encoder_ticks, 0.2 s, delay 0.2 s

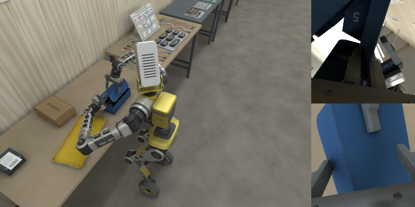R joints 110 43 -96 120 -75 71 -12, 381 -75 160, 12 30 -95, 99 -5 11, 100. L joints 65 46 -82 107 -15 31 32, 404 -25 142, -2 -100 -3, 62 -4 78, 9. Torso joints 319. Base. Camera -345 850 1199, 26 -65 -72, -92 -40 3
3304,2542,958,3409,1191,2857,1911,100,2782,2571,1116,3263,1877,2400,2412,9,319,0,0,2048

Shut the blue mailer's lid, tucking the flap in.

3269,2539,934,3399,1129,2823,1901,100,2734,2576,1142,3280,1848,2393,2324,0,319,0,0,2048
